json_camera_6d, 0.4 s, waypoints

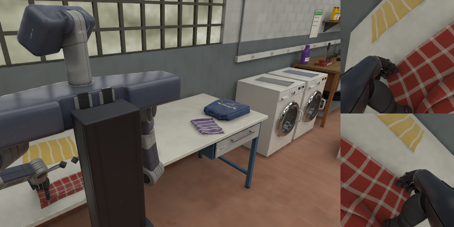R -426 325 1249, 1 92 39, -62 -30 73, 79, tips 15 1 125, 21 94 125, 4 97 125, -13 93 122, -28 94 107. L -601 380 1121, 1 92 39, 62 30 -73, 79, tips 15 -1 124, 21 -93 126, 4 -98 125, -12 -93 122, -27 -94 108. Base. Camera 1611, 0 -92 -40
{"right": {"position": [-0.426, 0.325, 1.249], "rotation": [-0.786, 0.247, -0.567, -0.618, -0.297, 0.728], "gripper": 0.079, "thumb": [0.015, 0.001, 0.125], "index": [0.021, 0.094, 0.125], "middle": [0.004, 0.097, 0.125], "ring": [-0.013, 0.093, 0.122], "little": [-0.028, 0.094, 0.107]}, "left": {"position": [-0.601, 0.380, 1.121], "rotation": [0.787, -0.243, 0.568, 0.617, 0.302, -0.726], "gripper": 0.079, "thumb": [0.015, -0.001, 0.124], "index": [0.021, -0.093, 0.126], "middle": [0.004, -0.098, 0.125], "ring": [-0.012, -0.093, 0.122], "little": [-0.027, -0.094, 0.108]}, "base": [0.000, 0.000, 0.000]}

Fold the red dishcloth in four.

{"right": {"position": [-0.421, 0.329, 1.244], "rotation": [-0.786, 0.246, -0.567, -0.618, -0.289, 0.731], "gripper": 0.094, "thumb": [0.015, -0.006, 0.125], "index": [0.021, 0.099, 0.125], "middle": [0.004, 0.106, 0.125], "ring": [-0.013, 0.100, 0.122], "little": [-0.028, 0.100, 0.105]}, "left": {"position": [-0.596, 0.385, 1.116], "rotation": [0.786, -0.244, 0.567, 0.617, 0.292, -0.730], "gripper": 0.095, "thumb": [0.015, 0.006, 0.124], "index": [0.021, -0.100, 0.126], "middle": [0.004, -0.106, 0.125], "ring": [-0.012, -0.101, 0.122], "little": [-0.027, -0.100, 0.105]}, "base": [0.000, 0.000, 0.000]}
